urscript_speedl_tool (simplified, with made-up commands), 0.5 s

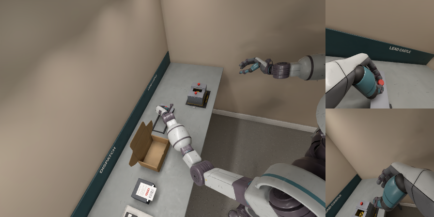R 429 838 960, -80 54 27, 32 -1 95, 43, tips 22 26 153, 34 90 154, 9 89 155. L -169 1138 927, 28 65 70, 93 0 -36, 5, tips 17 -40 152, 25 -74 155, 9 -55 79. Base. Camera 1204, -13 77 62, 99 17 0

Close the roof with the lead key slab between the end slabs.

right: speedl(in_tool([0.000, 0.000, 0.000, 0.00, 0.00, 0.00]), a=5)
right: rq_move(163)
right: set_thumb([0.000, 0.000, 0.000])
right: set_index([0.000, 0.000, 0.000])
right: set_middle([0.000, 0.000, 0.000])
left: speedl(in_tool([0.147, 0.062, -0.048, 0.00, 0.00, 0.00]), a=5)
left: rq_move(255)
left: set_thumb([0.004, -0.001, 0.000])
left: set_index([0.000, 0.000, 0.000])
left: set_middle([0.000, 0.000, 0.000])
set_base([0.000, 0.000, 0.000])
